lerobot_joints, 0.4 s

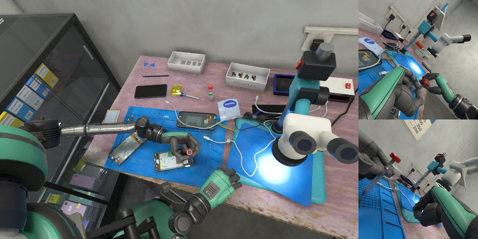R joints 24 21 -62 106 -42 -53 67, 494 46 50, 61 10 -79, 76 24 61, 0, tips 13 40 123, 22 48 125, 4 50 125, -12 51 122, -28 53 109. L joints -8 47 -15 104 140 -33 -21, 420 140 82, -2 -99 -14, -100 2 1, 0, tips 18 -38 106, 19 -54 107, 7 -45 63, -10 -43 56, -22 -41 51. Torso joints 245. Camera 362 -77 694, 13 52 -84, 88 -45 -15
{"right_j1.pos": 24.0, "right_j2.pos": 20.7, "right_j3.pos": -61.5, "right_j4.pos": 105.9, "right_j5.pos": -41.6, "right_j6.pos": -53.3, "right_j7.pos": 67.0, "right_grip.pos": 0, "right_thumb_x.pos": 13.1, "right_thumb_y.pos": 39.6, "right_thumb_z.pos": 123.1, "right_index_x.pos": 21.6, "right_index_y.pos": 48.1, "right_index_z.pos": 124.8, "right_middle_x.pos": 4.2, "right_middle_y.pos": 49.6, "right_middle_z.pos": 125.0, "right_ring_x.pos": -12.3, "right_ring_y.pos": 51.0, "right_ring_z.pos": 121.8, "right_little_x.pos": -27.8, "right_little_y.pos": 52.8, "right_little_z.pos": 109.2, "left_j1.pos": -7.7, "left_j2.pos": 47.3, "left_j3.pos": -14.5, "left_j4.pos": 104.3, "left_j5.pos": 140.0, "left_j6.pos": -33.1, "left_j7.pos": -20.6, "left_grip.pos": 0, "left_thumb_x.pos": 18.2, "left_thumb_y.pos": -37.9, "left_thumb_z.pos": 105.7, "left_index_x.pos": 19.4, "left_index_y.pos": -54.4, "left_index_z.pos": 107.2, "left_middle_x.pos": 6.8, "left_middle_y.pos": -45.3, "left_middle_z.pos": 62.8, "left_ring_x.pos": -10.4, "left_ring_y.pos": -42.9, "left_ring_z.pos": 56.3, "left_little_x.pos": -21.8, "left_little_y.pos": -41.3, "left_little_z.pos": 51.1, "t1.pos": 245.3}

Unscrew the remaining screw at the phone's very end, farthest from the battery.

{"right_j1.pos": 24.1, "right_j2.pos": 20.7, "right_j3.pos": -61.5, "right_j4.pos": 105.9, "right_j5.pos": -41.6, "right_j6.pos": -53.3, "right_j7.pos": 66.9, "right_grip.pos": 0, "right_thumb_x.pos": 14.7, "right_thumb_y.pos": 42.4, "right_thumb_z.pos": 122.7, "right_index_x.pos": 21.1, "right_index_y.pos": 50.5, "right_index_z.pos": 125.0, "right_middle_x.pos": 4.3, "right_middle_y.pos": 49.6, "right_middle_z.pos": 124.6, "right_ring_x.pos": -12.3, "right_ring_y.pos": 50.9, "right_ring_z.pos": 121.8, "right_little_x.pos": -27.7, "right_little_y.pos": 53.4, "right_little_z.pos": 109.2, "left_j1.pos": -18.0, "left_j2.pos": 39.6, "left_j3.pos": -8.4, "left_j4.pos": 111.9, "left_j5.pos": 136.4, "left_j6.pos": -19.6, "left_j7.pos": -22.5, "left_grip.pos": 0, "left_thumb_x.pos": 19.7, "left_thumb_y.pos": -52.7, "left_thumb_z.pos": 97.2, "left_index_x.pos": 22.4, "left_index_y.pos": -39.5, "left_index_z.pos": 96.5, "left_middle_x.pos": 6.8, "left_middle_y.pos": -44.9, "left_middle_z.pos": 63.2, "left_ring_x.pos": -10.6, "left_ring_y.pos": -42.6, "left_ring_z.pos": 56.3, "left_little_x.pos": -21.2, "left_little_y.pos": -41.0, "left_little_z.pos": 51.7, "t1.pos": 244.9}
